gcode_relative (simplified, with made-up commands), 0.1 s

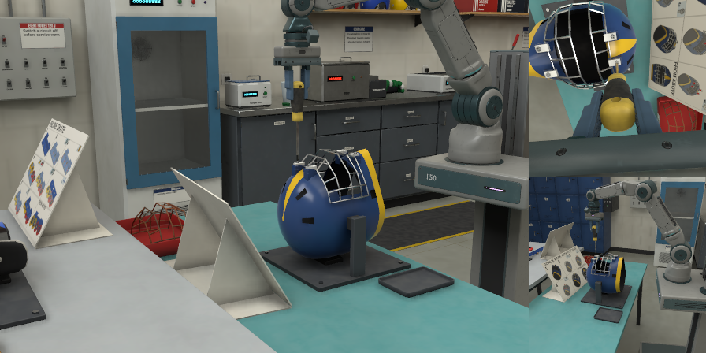R 592 -189 1200, 1 0 -100, 97 -22 1, 31. Base. Camera 1641 933 1331, -63 -75 -22, -77 64 -1

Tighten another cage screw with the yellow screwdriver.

G91 G1 X-0.8 Y0.3 Z-3.9 A0.0 B0.0 C-1.5 S21.6
